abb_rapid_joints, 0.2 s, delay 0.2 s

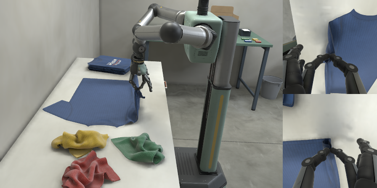R joints 101 49 -120 119 -67 -4 -21, 435 -249 880, 0 0 -100, -100 3 0, 0, tips 0 -9 146, 23 78 145, 0 7 148, -23 86 142. L joints 113 54 -116 127 -77 6 -20, 424 262 974, 1 1 -100, 100 -1 1, 0, tips 0 8 146, 23 -77 145, 0 -8 148, -23 -78 145. Torso joints 755. Base. Camera 427 1797 1625, -2 -91 -41, -100 0 5
T_ROB_R: MoveAbsJ [101.3,49.1,-120.4,119.2,-67.3,-3.8,-21.1], vmax, fine, tool0;
T_ROB_R: g_MoveTo 0.0;
T_ROB_R: Set_thumb [0.0,-8.9,146.1];
T_ROB_R: Set_index [23.0,77.7,144.9];
T_ROB_R: Set_middle [0.0,7.3,148.0];
T_ROB_R: Set_ring [-23.0,86.5,141.7];
T_ROB_L: MoveAbsJ [113.5,54.2,-116.2,126.9,-76.7,6.1,-20.0], vmax, fine, tool0;
T_ROB_L: g_MoveTo 0.0;
T_ROB_L: Set_thumb [0.0,8.4,146.0];
T_ROB_L: Set_index [23.0,-77.3,145.0];
T_ROB_L: Set_middle [0.0,-8.1,148.1];
T_ROB_L: Set_ring [-23.0,-78.2,144.6];
Set_torso [754.8];
Set_base [0.0,0.0,0.0];

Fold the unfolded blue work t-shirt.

T_ROB_R: MoveAbsJ [102.0,47.6,-120.5,115.6,-67.1,-1.7,-23.1], vmax, fine, tool0;
T_ROB_R: Set_thumb [0.0,20.9,127.7];
T_ROB_R: Set_index [23.0,77.8,144.9];
T_ROB_R: Set_middle [0.0,-35.6,116.8];
T_ROB_R: Set_ring [-23.0,88.5,140.2];
T_ROB_L: MoveAbsJ [113.3,50.2,-115.0,117.7,-77.5,9.1,-25.2], vmax, fine, tool0;
T_ROB_L: Set_thumb [0.0,-20.8,127.5];
T_ROB_L: Set_index [23.0,-77.4,144.9];
T_ROB_L: Set_middle [0.0,34.5,116.7];
T_ROB_L: Set_ring [-23.0,-78.8,144.4];
Set_torso [757.2];
Set_base [0.0,0.1,0.0];
